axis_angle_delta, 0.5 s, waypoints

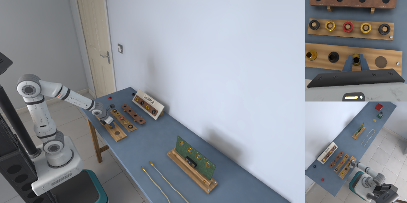R 441 -43 35, 41 9 -91, 18 -98 -2, 22. Base. Camera 80 -942 883, 53 64 -56, 78 -63 2

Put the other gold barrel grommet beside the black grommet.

position: 0.1 -0.1 -1.1; gripper: 0.0
base: 0.0 0.0 0.0
